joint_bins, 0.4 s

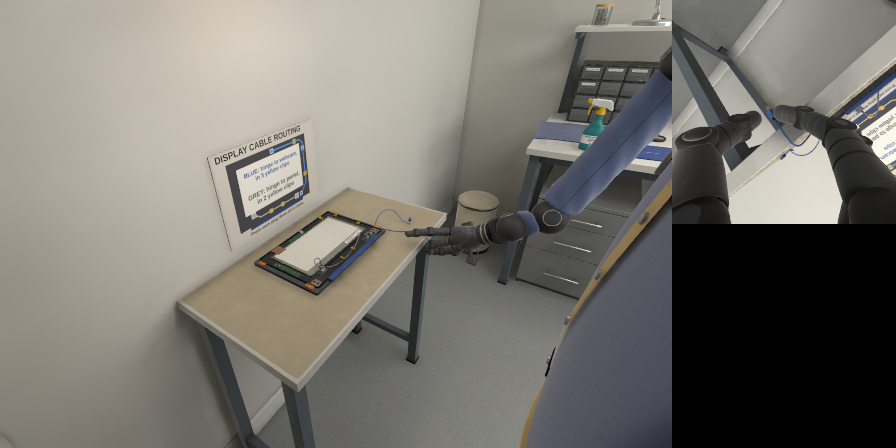R joints 56 78 -122 110 34 -20 32, 615 -519 795, 82 15 -55, 30 72 63, 66, tips 0 -42 177, 15 -3 167, -15 97 175. Torso joints 838. Base. Camera 164 330 1468, 61 -59 -52, -72 -70 -5

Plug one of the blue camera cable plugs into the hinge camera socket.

128 127 129 127 127 127 129 110 128 128 128 128 128 128 128 128 128 128 128 128 128
